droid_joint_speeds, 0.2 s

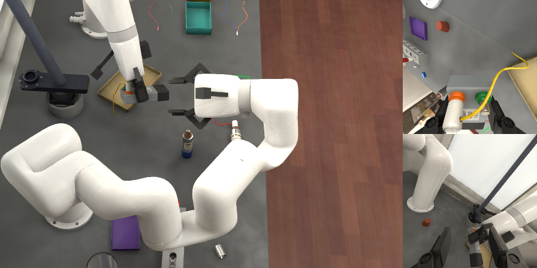R joints 134 -75 -91 103 -3 116 -138, 319 -159 1062, -97 10 -22, -5 81 58, 62. L joints 45 -19 27 163 5 6 -88, 213 -43 940, 26 -40 -88, -33 82 -47, 53. Camera 339 -1096 2207, 3 59 -81, 100 3 6

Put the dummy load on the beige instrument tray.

[-0.04, 0.01, 0.02, 0.08, 0.01, -0.04, 0.01, 0.30, -0.13, -0.18, 0.18, -0.02, 0.06, 0.72, 0.49, 0.51]
